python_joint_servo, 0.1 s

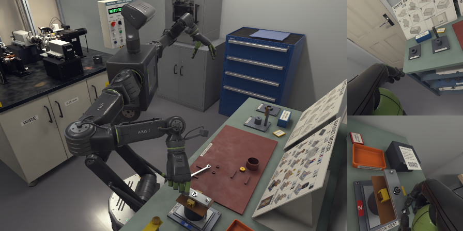R joints 110 101 -116 128 47 -95 100, 313 -508 111, -1 0 -100, 30 -95 -1, 7, tips 15 31 106, 18 62 108, 7 44 67, -10 41 58, -22 40 53. L joints 82 82 -40 136 91 -98 52, 332 302 307, 0 0 -100, -100 0 0, 96, tips 15 12 123, 21 -106 124, 4 -106 125, -13 -107 122, -28 -104 102. Torso joints 436. Base. Camera 376 -1083 775, -13 84 -53, 99 15 -1
right.servo_j([1.920, 1.764, -2.019, 2.238, 0.827, -1.655, 1.745])
right.gripper.move(0.007)
right.move_thumb(0.015, 0.031, 0.106)
right.move_index(0.018, 0.062, 0.108)
right.move_middle(0.007, 0.044, 0.067)
right.move_ring(-0.010, 0.041, 0.058)
right.move_little(-0.022, 0.040, 0.053)
left.servo_j([1.433, 1.439, -0.690, 2.381, 1.582, -1.708, 0.900])
left.gripper.move(0.096)
left.move_thumb(0.015, 0.012, 0.123)
left.move_index(0.021, -0.106, 0.124)
left.move_middle(0.004, -0.106, 0.125)
left.move_ring(-0.013, -0.107, 0.122)
left.move_little(-0.028, -0.104, 0.102)
torso.move(0.436)
base.move(0.000, 0.000, 0.000)

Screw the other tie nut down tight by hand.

right.servo_j([1.910, 1.922, -1.978, 2.258, 0.817, -1.377, 1.296])
right.move_thumb(0.017, 0.031, 0.106)
right.move_middle(0.007, 0.044, 0.073)
right.move_ring(-0.010, 0.040, 0.064)
right.move_little(-0.021, 0.040, 0.056)
left.servo_j([1.429, 1.443, -0.693, 2.384, 1.579, -1.704, 0.901])
torso.move(0.437)
